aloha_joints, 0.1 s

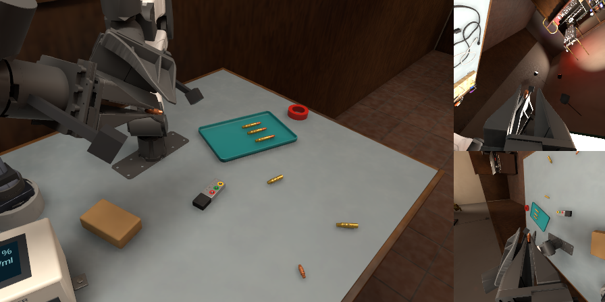R joints 55 -2 93 32 61 -116, 291 112 304, 2 88 -48, 13 -48 -87, 6. L joints 49 -58 143 8 103 -58, 289 148 292, 81 -59 -5, 35 40 85, 30. Camera 584 -111 527, -46 64 -62, 79 62 5
[0.861, -1.012, 2.490, 0.146, 1.799, -1.005, 0.41, 0.958, -0.033, 1.631, 0.558, 1.062, -2.022, 0.09]

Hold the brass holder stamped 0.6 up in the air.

[0.729, -1.019, 2.498, 0.166, 1.709, -0.962, 0.41, 0.950, -0.048, 1.621, 0.601, 1.053, -2.026, 0.02]
